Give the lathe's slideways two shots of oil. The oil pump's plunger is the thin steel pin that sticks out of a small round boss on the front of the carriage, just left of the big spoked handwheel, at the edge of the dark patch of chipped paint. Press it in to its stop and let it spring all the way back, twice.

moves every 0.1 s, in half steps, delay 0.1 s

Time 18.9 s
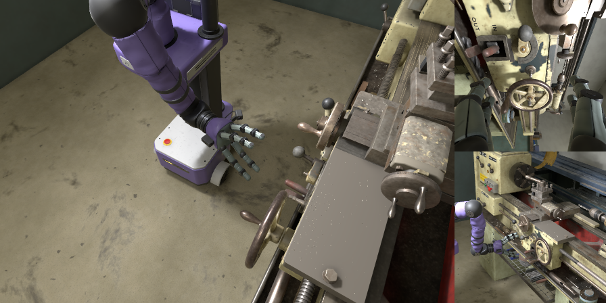C556 R515648346571500429499400500126t518426646i518573647m482574647r482426647e450569375

hold
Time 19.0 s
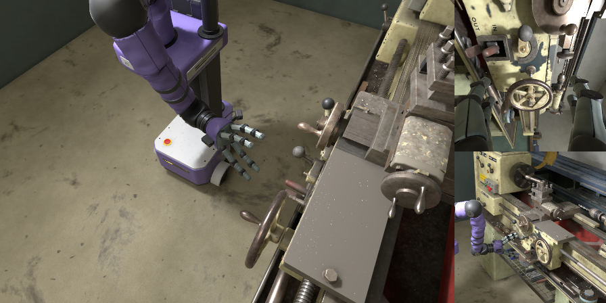C556 R515648346571500429499400500126t518426646i518573647m482574647r482426647e450569375

hold
hold
hold
hold
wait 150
done
